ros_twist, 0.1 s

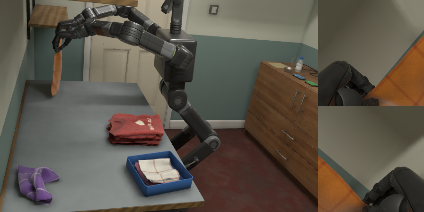R 643 -206 282, 37 8 -93, 91 18 37, 0, tips 15 42 125, 23 51 126, 3 48 126, -12 47 121, -28 49 109. L 645 22 279, 40 3 -92, -89 25 -38, 0, tips 14 -44 125, 23 -54 127, 4 -51 126, -12 -47 121, -27 -49 109. Base. Camera 583 1817 784, -26 -88 -40, -97 23 13

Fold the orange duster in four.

right_twist: {linear: {x: 0.000, y: 0.000, z: -0.004}, angular: {x: 0.00, y: 0.00, z: 0.00}}
right_gripper: {position: 0.000}
right_thumb: {thumb_x: 0.000, thumb_y: 0.000, thumb_z: 0.000}
right_index: {index_x: 0.000, index_y: 0.000, index_z: 0.000}
right_middle: {middle_x: 0.000, middle_y: 0.000, middle_z: 0.000}
right_ring: {ring_x: 0.000, ring_y: 0.000, ring_z: 0.000}
right_little: {little_x: 0.000, little_y: 0.000, little_z: 0.000}
left_twist: {linear: {x: 0.000, y: 0.000, z: 0.000}, angular: {x: 0.00, y: 0.00, z: 0.00}}
left_gripper: {position: 0.000}
left_thumb: {thumb_x: 0.000, thumb_y: 0.000, thumb_z: 0.000}
left_index: {index_x: 0.000, index_y: 0.000, index_z: 0.000}
left_middle: {middle_x: 0.000, middle_y: 0.000, middle_z: 0.000}
left_ring: {ring_x: 0.000, ring_y: 0.000, ring_z: 0.000}
left_little: {little_x: 0.000, little_y: 0.000, little_z: 0.000}
cmd_vel: {linear: {x: 0.000, y: 0.000}, angular: {z: 0.00}}
